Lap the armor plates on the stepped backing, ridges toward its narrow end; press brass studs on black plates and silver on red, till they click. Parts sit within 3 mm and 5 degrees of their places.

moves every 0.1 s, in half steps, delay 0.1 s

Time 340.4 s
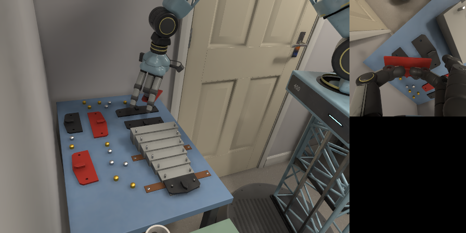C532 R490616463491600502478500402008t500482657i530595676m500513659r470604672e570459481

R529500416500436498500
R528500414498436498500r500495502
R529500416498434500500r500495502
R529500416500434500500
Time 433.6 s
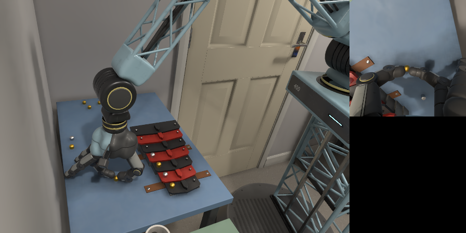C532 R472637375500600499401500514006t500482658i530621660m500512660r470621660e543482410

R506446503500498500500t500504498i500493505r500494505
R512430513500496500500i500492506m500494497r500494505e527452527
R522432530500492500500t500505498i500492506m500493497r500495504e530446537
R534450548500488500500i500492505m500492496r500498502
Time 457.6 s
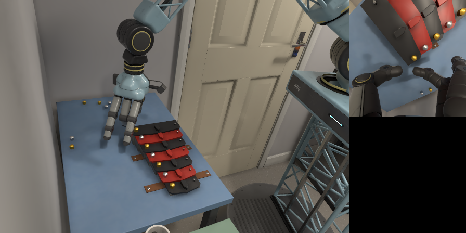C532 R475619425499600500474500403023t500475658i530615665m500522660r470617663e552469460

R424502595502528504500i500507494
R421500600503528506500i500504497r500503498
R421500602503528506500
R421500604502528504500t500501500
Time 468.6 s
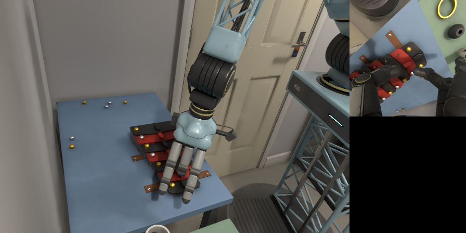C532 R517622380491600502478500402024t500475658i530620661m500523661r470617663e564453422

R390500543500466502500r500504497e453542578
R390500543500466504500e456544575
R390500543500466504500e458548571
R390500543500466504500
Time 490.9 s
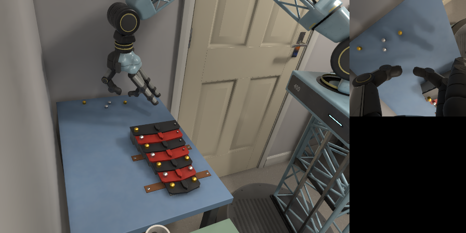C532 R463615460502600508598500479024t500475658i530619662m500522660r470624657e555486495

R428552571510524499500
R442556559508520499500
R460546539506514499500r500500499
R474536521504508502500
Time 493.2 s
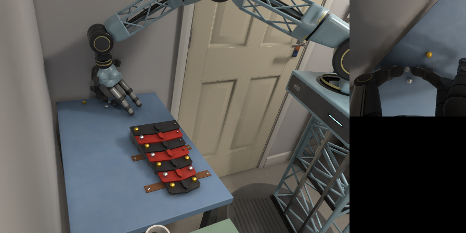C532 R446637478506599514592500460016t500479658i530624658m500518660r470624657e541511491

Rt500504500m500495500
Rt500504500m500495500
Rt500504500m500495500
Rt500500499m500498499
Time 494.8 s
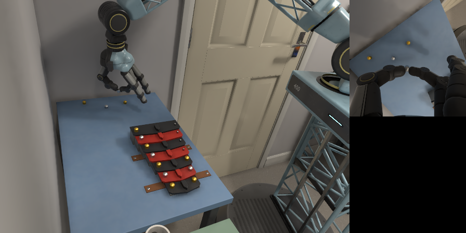C532 R461614464502599516599501483006t500482658i530603672m500512660r470608670e551489491

R585500418498462498500i500494503r500493504e525456493
R585500418500464498500e523458487
R585498420500464498500e520462486
R585500420500464498500i500498501r500496502e518466482
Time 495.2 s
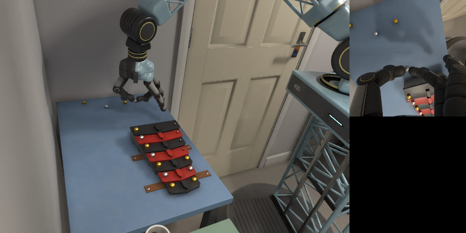C532 R479614446498599516599501511006t500483658i530597675m500512660r470601674e557479489

R585502418498464498500e516468480
R585500418498462498500e512472479
R585500418500462498500e509474475
R585500418500464498500r500498501e505476471
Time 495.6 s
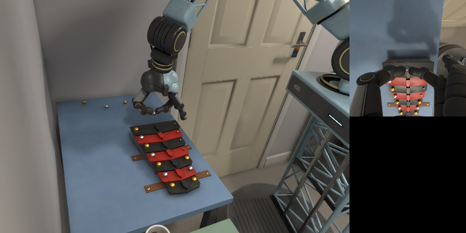C532 R497614428493599515592501538006t500483658i530595676m500512660r470598675e560471484

R583502420500464498500e503480470
R580506424500464498500e496486468
R569518436500468498500e489498471
R554528447498474498500e481508474
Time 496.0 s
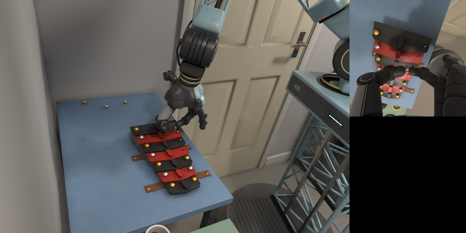C532 R515615411490599513579500561006t500483658i530595676m500512660r470596676e561466477

R536530466498484498500e480514480
R522524479500490500500e483514488
R511516491e487512495
R504508498e494506499
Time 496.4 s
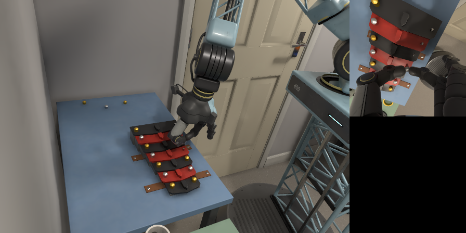C532 R522621404489599512571500570006t500483658i530595676m500512660r470596676e557468472

Re498502500
R500500500
R500500500
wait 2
R500506500
R500514500
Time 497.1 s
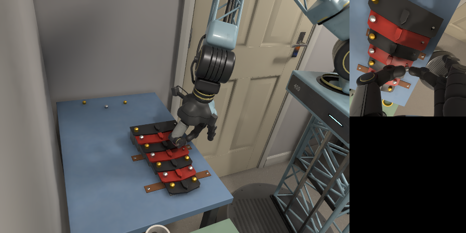C532 R522621404489599511571500570006t500483658i530595676m500512660r470596676e556469472

R500518500
R500518500
R500514500
R500512500
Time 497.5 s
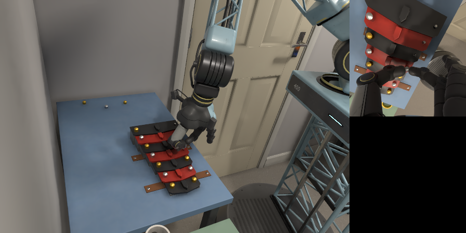C532 R522625404489599511571500570006t500483658i530595676m500512660r470596676e554471471

R500510500
R500510500
hold
hold
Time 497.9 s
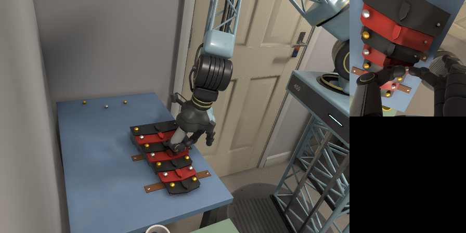C532 R522627404489599511571500570006t500483658i530595676m500512660r470596676e552473471

hold
R500500500t500513492i500502499m500481488r500501499
R500504500t500518488m500473481
R500508500t500519488i500501499m500472480r500500499
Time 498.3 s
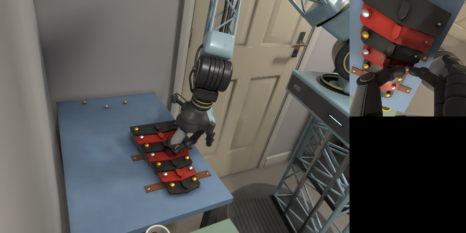C532 R522628404489599511571500570006t500483658i530596676m500512660r470596676e552473470

R500514500i500499500m500471479r500499500
R500520500
R500524500t500519488i500499501r500499501
R500524500
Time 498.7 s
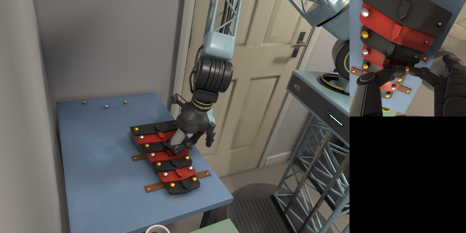C532 R522628404488599511571500570007t500483658i530595676m500513660r470596675e551473470

R500522500500500498500
R500512502
R502504502
R502498500
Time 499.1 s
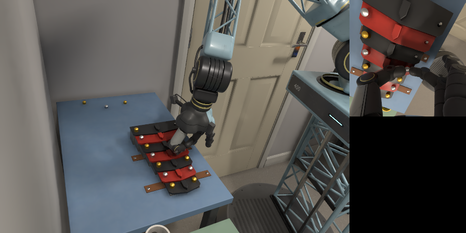C532 R522628404489599511571500570006t500483657i530595676m500513660r470595676e552473470

R500494500
hold
R500496500
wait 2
R500498500t500510494m500484490
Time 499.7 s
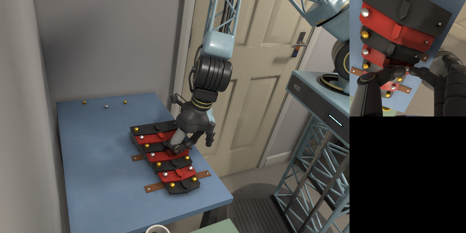C532 R522628404489599511571500570006t500483659i530595676m500512661r470595676e552473470

R500500500t500500499m500499500
R500498500t500499500m500501500
R500496500t500499500e501502508
R500486500t500498500m500502500
R500472502i500505497m500503500r500505497
R498456504500502500500t500495499i500516491m500506499r500517491
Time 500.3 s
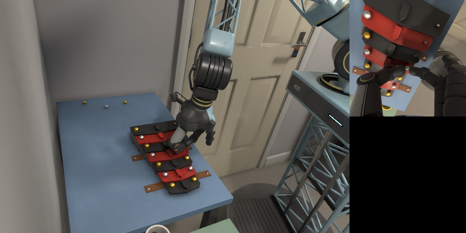C532 R521626404489599511571500570008t500482659i530595676m500514661r470595676e553472471

R493448511500506500500t500493499i500517491m500508499r500520488
R479460527498516498500i500516490m500507499r500516490
R465480544498526496500i500515489r500513490e518498536
R447494566496536496500i500511491r500510492e511512547
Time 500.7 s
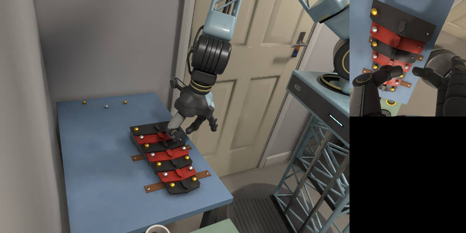C532 R519616408490599511577500564022t500476658i530614666m500521660r470615665e559466473

R435498582496544498500i500508493r500508494e510516551
R428500593496548498500e510520551
R425502597496550498500i500502498e508524551
R423500597494550499500
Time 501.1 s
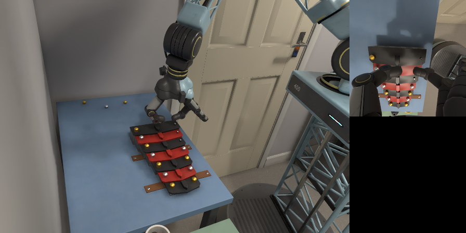C532 R505616426496599510593500536024t500475657i530624658m500522660r470624658e562469484

R423500599494550499500r500502498
R423500599496550500500
R423500597496550502500t500501500
R425500597494550503500r500503497e498534538
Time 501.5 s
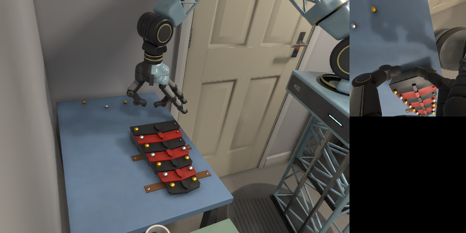C532 R488616447501600507600499498025t500475658i530624657m500522660r470623659e563475494

R423502599494550503500e496540539
R425516599496550502500e487546530
R430530591496550502500
R438540578496544504500
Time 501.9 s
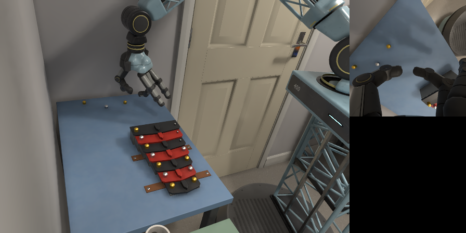C532 R472618469502600502592499461024t500475657i530624657m500522660r470622659e562484502

R451546564498534504500
R467542542500524504500
R480534522500514502500
R491520509500506502500
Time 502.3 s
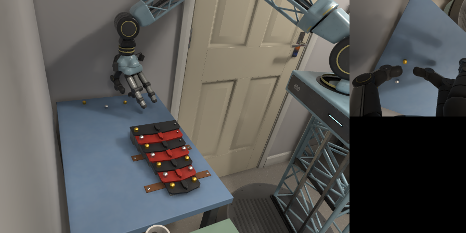C532 R463627481501600500580499440024t500475657i530624657m500522660r470622659e557494505

R498510502
hold
R502500498
hold
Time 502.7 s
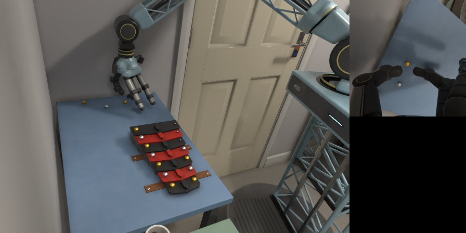C532 R462629482500600500579500439024t500475657i530624657m500522660r470622659e556496505

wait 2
R500508500m500499499r500502498
R500518498t500503499i500498502m500495498r500501499
R500524498t500501500i500501500m500499500r500502498
R500522500t500503499i500497502m500496499r500501499
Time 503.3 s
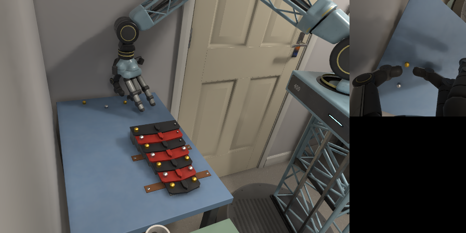C532 R462631481500600500579500439022t500476657i530624657m500521659r470622660e555497505

R500518500t500500501i500501499m500501501r500505496
R500516500t500500501m500500501r500504496
R500512500t500503501m500497501
R500508500t500505500
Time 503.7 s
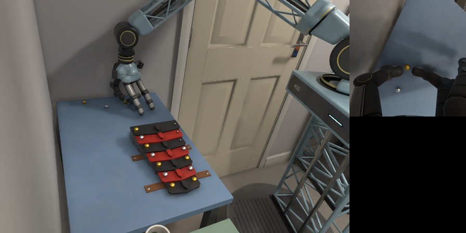C532 R462636481500600500579500439019t500477658i530624658m500520659r470623658e554500505

Rt500505500m500495500
Rt500504500m500495500
Rt500504500m500495500
Rm500495500
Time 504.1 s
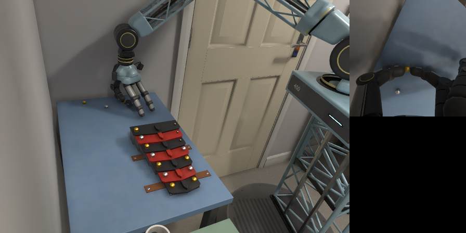C532 R462637481500600500579500439010t500482658i530624657m500515660r470625657e554500505

Rt500500499m500498499
Rt500501498i500497503m500495497r500496504
R500498500i500494505r500494505
R500488500t500503499i500493506m500495498r500493506
R502472498i500493506r500494505e511488505
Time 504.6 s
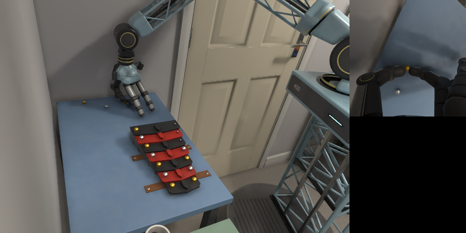C532 R462636481500600500579500439006t500482658i530622659m500512659r470622659e554500505

R506446495500498500500t500504498i500492506m500495498r500492506
R511426489500494500500t500505498m500494497r500493505
R523422473500486500500t500505497m500493496r500494504
R539436453500480498500t500506497i500495503m500492496r500494504
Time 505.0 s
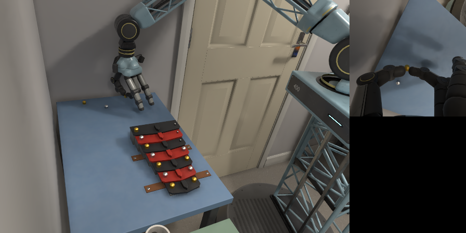C532 R463626480500600500580500441006t500483658i530613666m500512660r470613666e558494505

R555460433500472498500i500494504m500491496r500493504
R569482418500464500500t500507496i500493504m500490495r500493504e525458493
R580494406500460500500i500493504r500493504
R586498404498460498500t500508496i500494503m500489494r500493504
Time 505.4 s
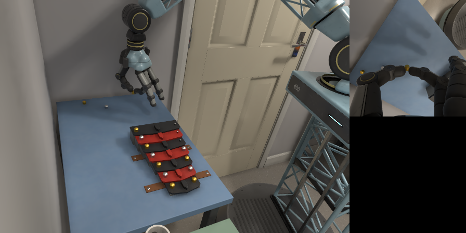C532 R474617467500600500591501458006t500483658i530607670m500512660r470606671e564482503

R587500400498460498500i500493504m500488494r500493504
R585500400500460498500i500493503r500494503
R585500400500460498500e501476474
R585502400500460498500e497482476
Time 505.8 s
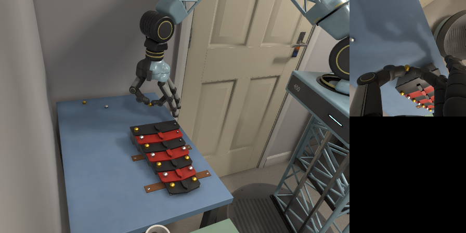C532 R492616445499600500599501488006t500483658i530599675m500512660r470598675e566474497

R583500402498460498500
R582500406498460498500t500508495i500499501r500498501
R569506420500464498500
R555512435500472498500
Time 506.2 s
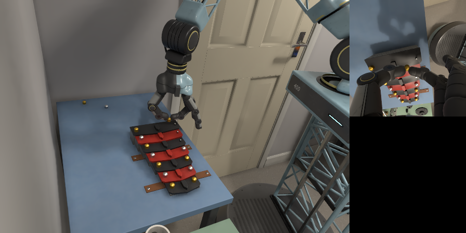C532 R510616424499600500598501518005t500483658i530596676m500512660r470596676e566469490

R537516455498482498500
R521514473498488498500
R509510489
R502506498
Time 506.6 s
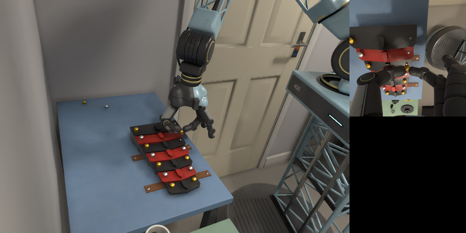C532 R519619414500600500594500533005t500483658i530595676m500512660r470595676e562469485

hold
hold
R500500500
hold
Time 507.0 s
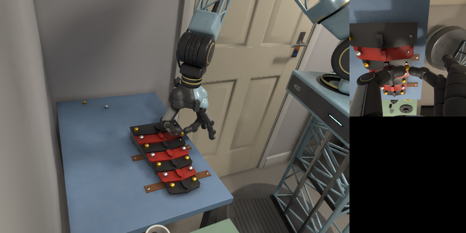C532 R519620413500600500594500534005t500483658i530595676m500512660r470595676e562470485

hold
R498506498
R498512498
R498516498
R500518500
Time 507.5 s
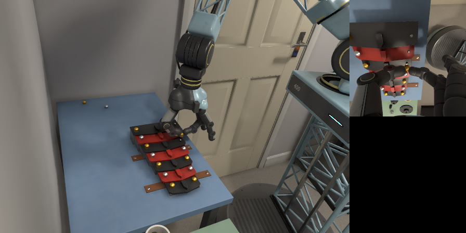C532 R519621413500600500594500534005t500483658i530595676m500512660r470595676e561471485

R500516500e490512499
R500512498e492510501
R500510500e494506499
R500508500e496504498
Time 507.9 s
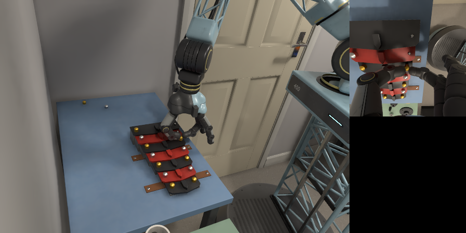C532 R519625413501600499594500534005t500483658i530595676m500512660r470595676e559473484

R500506500e498504498
Re498502500
hold
hold
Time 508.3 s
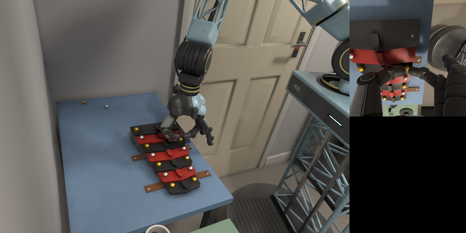C532 R519626413500600500594500534005t500483658i530595676m500512660r470595676e558474484

Rt500510494i500501499m500486491r500501499
R500504500t500516490i500503498m500477485r500503498
R500510500t500519487i500502499m500473480r500502499
R500516500m500472480
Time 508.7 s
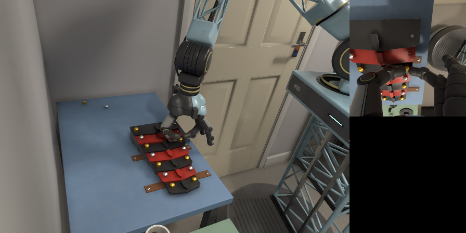C532 R519626413500600500594500534005t500483658i530596676m500512660r470596676e558474484

R500520500i500499501r500499501
R500526500t500519488i500498501m500471480r500498501
hold
hold
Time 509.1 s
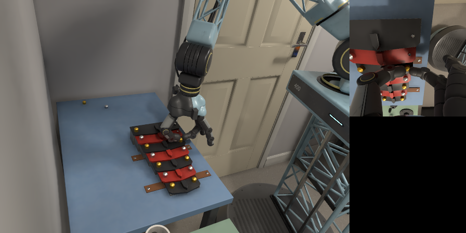C532 R519627413500600500594500534006t500484657i530596676m500513659r470596676e557474484

R502512500
R502504500
R502498500
R502496500500500500500
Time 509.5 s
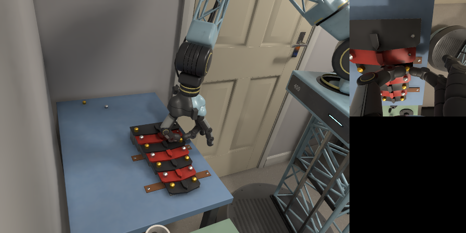C532 R519626413500600500594500534006t500484658i530595676m500513660r470595676e558474484

R500496500
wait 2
R500498500t500510494m500484491
R500500500t500499500m500499500
Rm500501500
R500496500t500499500
R500486500t500498500m500502500
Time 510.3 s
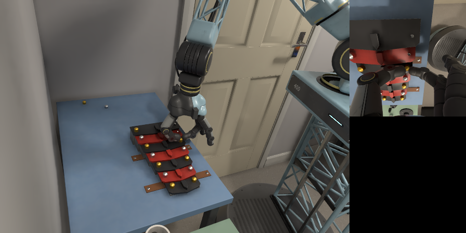C532 R519626413500600500594500534006t500483659i530595676m500512661r470595676e558473484

R500472500
R496454504t500495500i500507497m500506500r500507497e526480513
R489448509500504500500t500493499i500517491m500508499r500517491e530478517
R474460521500508500500i500519489m500508499r500522486e522488518
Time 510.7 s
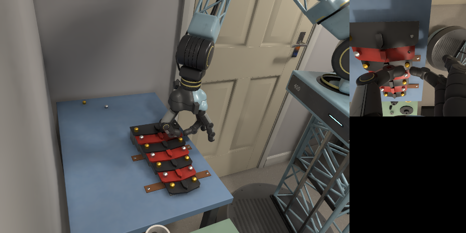C532 R519620413500600500594500534010t500481659i530596676m500515661r470596676e561470485

R457480531500512500500i500516489r500519487
R439494545500518498500i500513490r500513490
R422500559500522500500i500510492r500508494
R413500566500524500500i500507494r500505496
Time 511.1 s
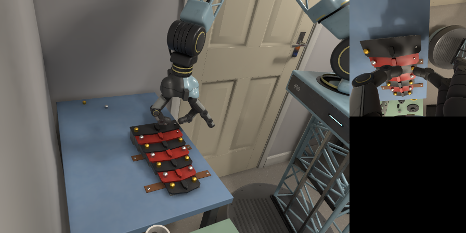C532 R510614420500600500597500525023t500475658i530617663m500522660r470620661e564470489

R407500569500524500500
R405500571500526502500e487536526
R405502571500526502500i500501499
R405500571502524502500
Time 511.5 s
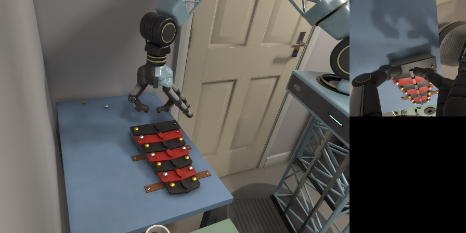C532 R491615435501600499600499507024t500475658i530624657m500522660r470625657e562477495

R405500569502524502500
R405502569500526502500
R405504571500526502500
R407518569502524502500e466558504
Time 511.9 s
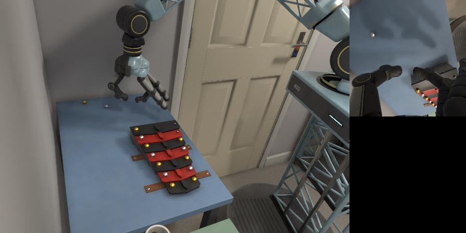C532 R470615450501600499599499488024t500475658i530624657m500522660r470625657e557485498

R413536564502524502500
R424550555500522502500
R439552543500518502500
R459544531502512504500
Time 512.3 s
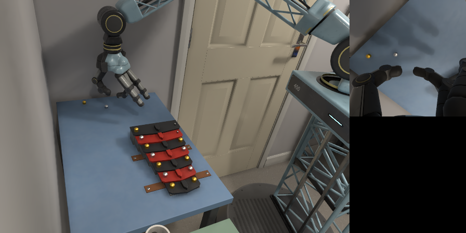C532 R452621464501600499595498470024t500475658i530624657m500522660r470625657e549500498

R476534517502506504500
R489520507
R498510500
R500502498
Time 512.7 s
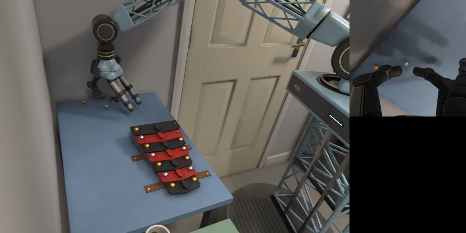C532 R445629469501600499593499465024t500475658i530624657m500522660r470625657e545508497

hold
hold
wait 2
R500510500500502500500t500501500m500499500
R498518500t500503499i500498502m500496498r500499501
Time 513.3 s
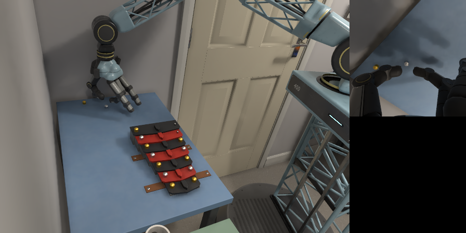C532 R445629469500600500594500465024t500475658i530624657m500522660r470625657e545507497

R498524500t500501500i500501500m500499500r500500499
R498522500t500502499i500500501m500497499r500499500
R500520500t500504499i500495505m500494498r500497503
R500518500t500502501i500499500m500499501r500503497
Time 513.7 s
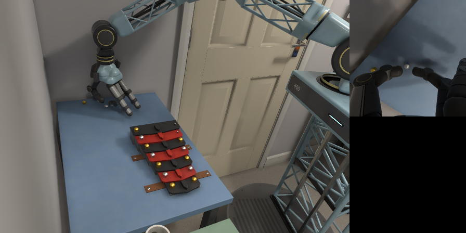C532 R445634469500600500593500464021t500476657i530625657m500520659r470621660e544510497

R500512500t500504501i500502498m500497501
R500506500t500504501m500497502
Rt500504500
R500500500t500504500m500495500
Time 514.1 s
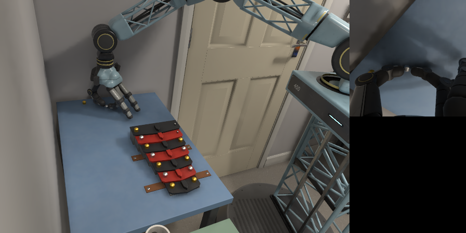C532 R445637469500600500593500464013t500480658i530624657m500516660r470624658e543512496

Rt500504500m500495500
Rt500501500m500498500
Rt500501498i500498502m500496497r500498502
Rt500502498i500494505m500495497r500495505
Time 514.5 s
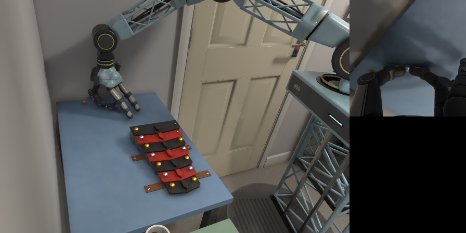C532 R445637469500600500593500464008t500483659i530625656m500514661r470624657e543512496

R500498500t500503498i500493506m500494497r500493506
R500488500i500493506r500493505
R502472498t500504498i500492506r500496503
R507446495500498500500t500505498m500493497r500494504e515470506
